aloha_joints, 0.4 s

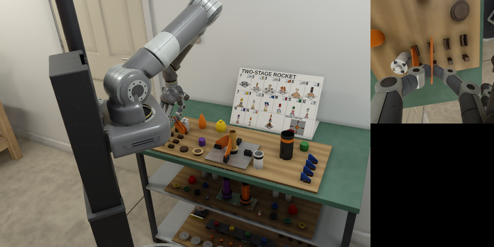R joints -18 62 49 113 -86 51 -105, 313 412 124, 0 0 -100, -91 -42 0, 0, tips 0 -13 175, 30 107 170, 0 8 178, -30 107 170. Torso joints 908. Base. Camera -65 -970 912, 26 83 -50, 94 -34 -9
[-0.306, 1.079, 0.859, 1.976, -1.509, 0.897, -1.840, 0.00, 0.000, -0.013, 0.175, 0.030, 0.107, 0.170, 0.000, 0.008, 0.178, -0.030, 0.107, 0.170, 0.908, 0.000, 0.000, 0.000]

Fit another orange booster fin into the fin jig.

[-0.158, 1.001, 0.868, 2.023, -1.413, 0.866, -1.129, 0.00, 0.000, -0.004, 0.172, 0.030, 0.099, 0.175, 0.000, -0.006, 0.172, -0.030, 0.099, 0.175, 0.906, 0.000, 0.000, 0.000]
